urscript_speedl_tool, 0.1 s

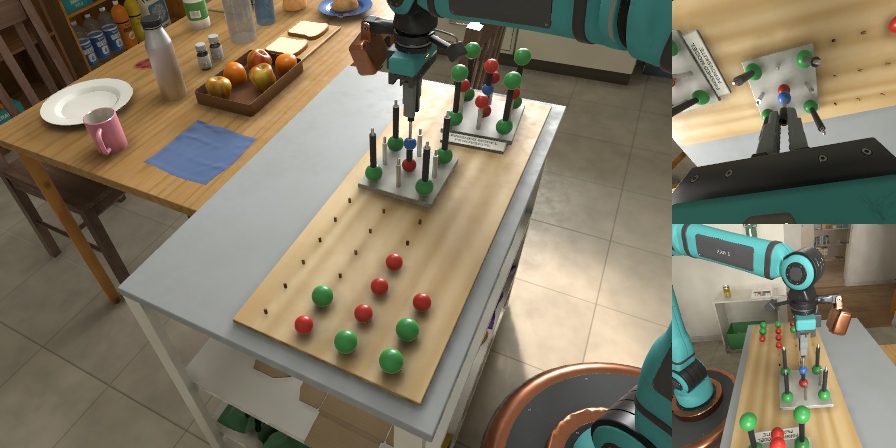R 105 517 838, 0 100 0, -48 0 -88, 12. Camera 689, -5 69 72, 100 7 0

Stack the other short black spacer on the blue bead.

speedl(in_tool([0.004, 0.007, 0.095, 0.00, 0.00, 0.00]), a=5)
rq_move(255)
